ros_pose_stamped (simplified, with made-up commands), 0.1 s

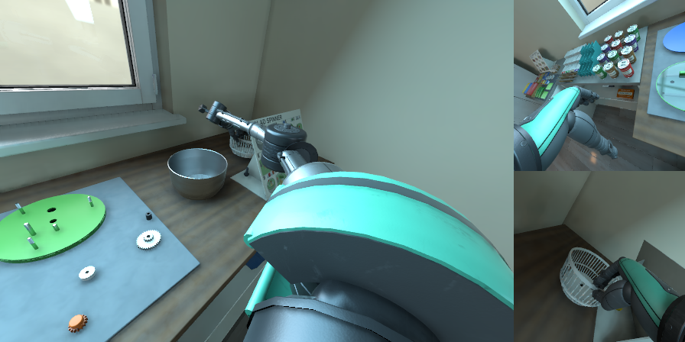R 490 -791 119, -6 -34 -94, -15 -92 35, 0, tips 15 39 123, 24 51 126, 7 53 125, -10 43 56, -22 42 51. L 388 429 212, 0 0 -100, -86 -51 0, 96, tips 15 12 123, 21 -106 124, 4 -106 125, -13 -107 122, -28 -104 102. Base. Head -65 28. Camera 127 -83 471, 27 -80 -54, -89 -42 18
right_pose: {position: {x: 0.4896, y: -0.7907, z: 0.1191}, orientation: {x: 0.981, y: -0.082, z: -0.017, w: 0.176}}
right_gripper: {position: 0.0000}
right_thumb: {thumb_x: 0.0152, thumb_y: 0.0394, thumb_z: 0.1232}
right_index: {index_x: 0.0245, index_y: 0.0506, index_z: 0.1255}
right_middle: {middle_x: 0.0072, middle_y: 0.0528, middle_z: 0.1249}
right_ring: {ring_x: -0.0101, ring_y: 0.0431, ring_z: 0.0559}
right_little: {little_x: -0.0219, little_y: 0.0420, little_z: 0.0512}
left_pose: {position: {x: 0.3878, y: 0.4291, z: 0.2121}, orientation: {x: 0.868, y: -0.497, z: -0.001, w: 0.002}}
left_gripper: {position: 0.0960}
left_thumb: {thumb_x: 0.0151, thumb_y: 0.0120, thumb_z: 0.1231}
left_index: {index_x: 0.0211, index_y: -0.1057, index_z: 0.1242}
left_middle: {middle_x: 0.0040, middle_y: -0.1062, middle_z: 0.1253}
left_ring: {ring_x: -0.0125, ring_y: -0.1069, ring_z: 0.1215}
left_little: {little_x: -0.0281, little_y: -0.1044, little_z: 0.1022}
base: {forward: 0.0000, left: 0.0000, turn_left: 0.000}
head: {pan: -1.133, tilt: 0.493}

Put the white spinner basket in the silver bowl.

right_pose: {position: {x: 0.4894, y: -0.7903, z: 0.1237}, orientation: {x: 0.981, y: -0.080, z: -0.017, w: 0.177}}
right_gripper: {position: 0.0001}
right_thumb: {thumb_x: 0.0212, thumb_y: 0.0755, thumb_z: 0.1031}
right_index: {index_x: 0.0176, index_y: 0.0298, index_z: 0.1144}
right_middle: {middle_x: 0.0041, middle_y: 0.0343, middle_z: 0.1133}
right_ring: {ring_x: -0.0102, ring_y: 0.0434, ring_z: 0.0557}
right_little: {little_x: -0.0216, little_y: 0.0419, little_z: 0.0512}
left_pose: {position: {x: 0.3878, y: 0.4293, z: 0.2122}, orientation: {x: 0.868, y: -0.497, z: -0.001, w: 0.003}}
head: {pan: -1.132, tilt: 0.492}
